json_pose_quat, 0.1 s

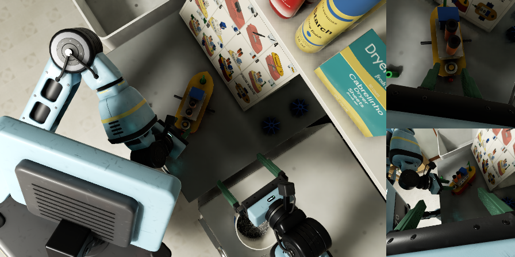R 458 -145 317, 5 80 -60, 97 -18 -17, 110. L 433 57 96, 58 8 -81, 12 -99 0, 44. Base. Camera 405 -33 1069, 5 6 -100, 73 -69 0
{"right": {"position": [0.458, -0.145, 0.317], "rotation": [0.340, -0.711, -0.542, -0.293], "gripper": 0.110}, "left": {"position": [0.433, 0.057, 0.096], "rotation": [0.021, -0.950, -0.058, -0.305], "gripper": 0.044}, "base": [0.000, 0.000, 0.000]}

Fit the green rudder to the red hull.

{"right": {"position": [0.458, -0.144, 0.317]}, "left": {"position": [0.423, 0.073, 0.114], "rotation": [-0.004, -0.952, 0.021, -0.306], "gripper": 0.041}}
